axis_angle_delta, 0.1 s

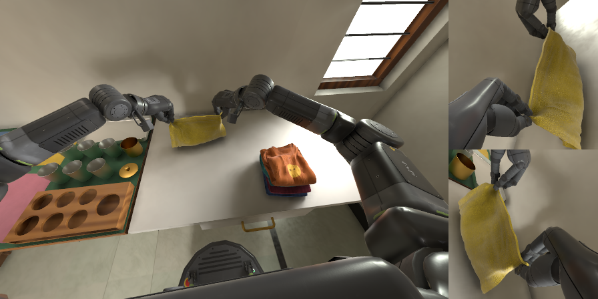R 586 -70 998, 34 2 -94, 62 75 24, 0, tips 15 42 124, 22 51 126, 6 49 126, -12 47 122, -28 49 109. L 586 137 997, 34 -3 -94, -62 74 -24, 0, tips 14 -41 125, 22 -52 126, 2 -50 125, -13 -47 121, -28 -49 109. Base. Head -8 48. Camera 90 -10 1381, 63 -9 -77, -14 -99 1

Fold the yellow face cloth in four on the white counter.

right position: -2.1 -0.1 -2.1; rotation: -0.18 0.94 0.30 1.1; gripper: 0.0; thumb: 0.6 4.3 -2.7; index: -0.5 -2.7 -1.4; middle: -0.1 -1.3 -0.7; ring: 0.0 0.1 0.0; little: 0.0 0.0 0.0
left position: -2.2 0.1 -2.0; rotation: 0.37 0.93 0.00 1.0; thumb: 0.7 -4.5 -2.8; index: -0.4 2.8 -1.5; middle: 0.4 1.3 -0.8; little: 0.0 0.0 0.0
base: 0.0 0.0 0.0
